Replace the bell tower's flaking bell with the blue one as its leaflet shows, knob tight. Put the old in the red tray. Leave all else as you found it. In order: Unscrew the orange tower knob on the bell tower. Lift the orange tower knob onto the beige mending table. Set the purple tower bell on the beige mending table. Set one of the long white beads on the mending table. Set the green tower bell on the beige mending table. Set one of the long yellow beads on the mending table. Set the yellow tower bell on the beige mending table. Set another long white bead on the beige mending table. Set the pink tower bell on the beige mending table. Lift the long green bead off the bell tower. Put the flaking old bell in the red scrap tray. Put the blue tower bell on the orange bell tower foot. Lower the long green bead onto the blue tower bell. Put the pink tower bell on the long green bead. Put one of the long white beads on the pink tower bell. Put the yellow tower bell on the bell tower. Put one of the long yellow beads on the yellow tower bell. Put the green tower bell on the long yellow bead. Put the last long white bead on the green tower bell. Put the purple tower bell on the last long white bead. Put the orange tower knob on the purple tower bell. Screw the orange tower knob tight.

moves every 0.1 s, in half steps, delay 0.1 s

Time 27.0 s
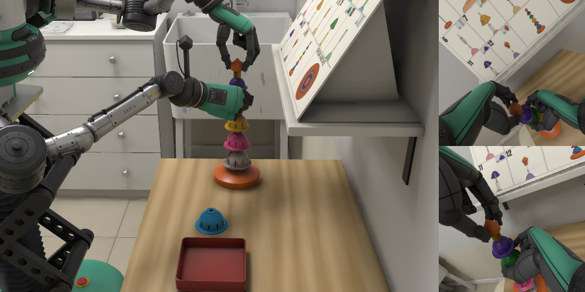C528 R506611524525554580595499470023t515520624i516571626m506545563r490543556l478542551e410602434 L506591525500600499400500506019t515471624i526436626m506438624r490458556l478458551e443574596

L503506497502388501500i495519493m500509496e517420422
L504506498503390500500t508472490e507416413
L504506498502394501500e495416405
L504506501502398501500t508476492i496516495m500508497e481418394
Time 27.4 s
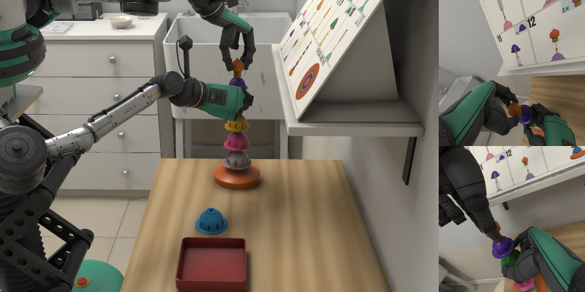C528 R506611524525554580595499470023t515520624i516571626m506545563r490543556l478542551e410602434 L506591525500600499428499430019t512471624i526436626m506437624r490458556l478458551e446559579

L506504502502422501500t503490498i498507498m500504499e474442408
L506502502500452500500t499500500i501500500m500499500
L505502504500476500500t499501500i500499500e489490464
Lt501501500i500498500m500498500
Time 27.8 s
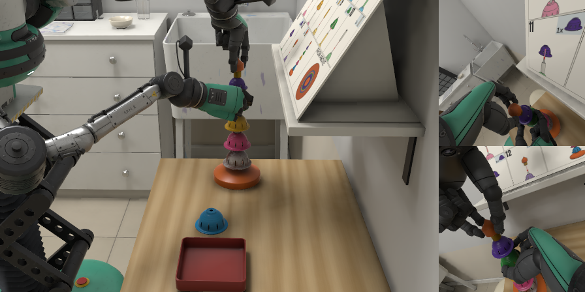C528 R506611524525554581596499470023t516520624i516571626m506545563r490543556l478542551e410602434 L506591525500600500478500403021t512473624i526436626m505437624r490458556l478458551e442547561

Lt501501500i499497500m500497500
Lt502502499i500495499m500495500
Lt504505500i499493500m501493501r500502503l500501501
Rt500521495 Lt505505500r500502506l500502505
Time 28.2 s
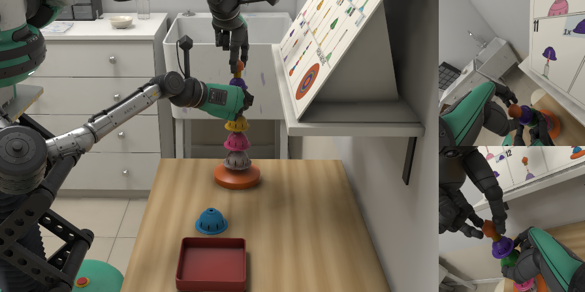C528 R506611524525554580596499470023t516520624i516571626m506545563r490543556l478542551e410602434 L506591525500600500481500402028t511476624i526433626m505433624r490458556l478458551e441546559

Li498497500r500502505l500502504
Lt501500500l501501506
L501500498500502500500r500500502
L503500500500530500500r500500502l501500504
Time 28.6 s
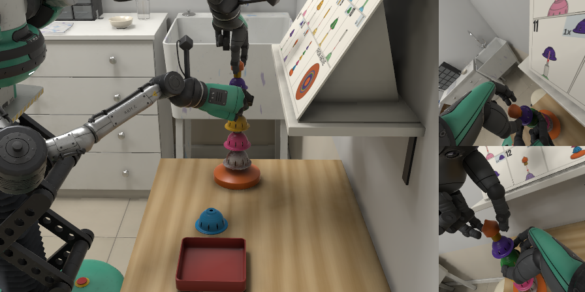C528 R506611524525554580596499470023t516519624i516571625m506545563r490543556l478542551e410602434 L507591525500600500481500402038t516480624i524427625m506428625r490460562l478461555e441546559

L503500500500564500500r500500502l500500502
L502498501500582500500r500500502
L502498501500596500500r500500502e509482609
L502500501502606501500r500500502
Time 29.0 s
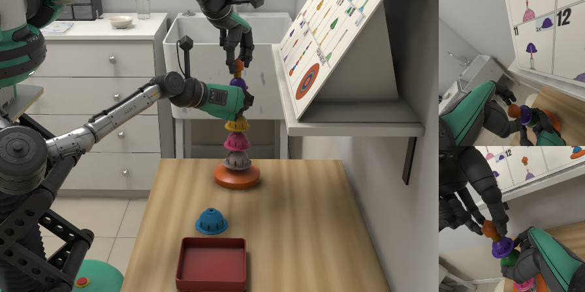C528 R506611524525554580596499470023t516519624i516571625m506545563r490543556l478542551e410602434 L507591525500600500444500417037t515479624i524427625m506428625r490460564l478461559e444544574

L500502500502610501500e494498611
L500502500499610502500
L502500501499610502500e484512592
L502500501499608502500
